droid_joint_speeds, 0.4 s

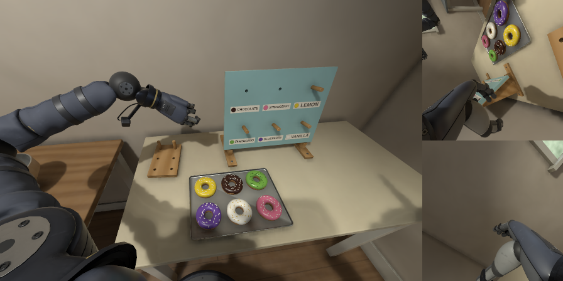R joints 50 67 -4 137 19 -102 138, 473 -428 472, 100 2 -1, 2 -100 -3, 96, tips 15 -12 123, 21 106 124, 4 106 125, -13 107 122, -28 104 102. L joints 76 83 -64 117 105 -49 -100, 530 306 227, 86 0 -51, 19 93 31, 46, tips 15 -17 124, 24 -78 126, 6 -77 125, -9 -40 66, -21 -39 60. Torso joints 594. Head 24 42. Camera 126 34 533, 68 30 -67, 41 -91 0

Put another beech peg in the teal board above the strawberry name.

[0.00, 0.00, 0.00, 0.00, 0.00, 0.00, 0.00, 0.00, 0.000, 0.000, 0.000, 0.000, 0.000, 0.000, 0.000, 0.000, 0.000, 0.000, 0.000, 0.000, 0.000, 0.000, 0.000, -0.29, 0.42, -0.13, -0.37, 0.94, 0.08, -0.80, 0.52, 0.000, 0.000, 0.000, 0.000, 0.000, 0.000, 0.000, 0.000, 0.000, 0.000, 0.000, 0.000, 0.000, 0.000, 0.000, 0.000, 0.00, 0.00]
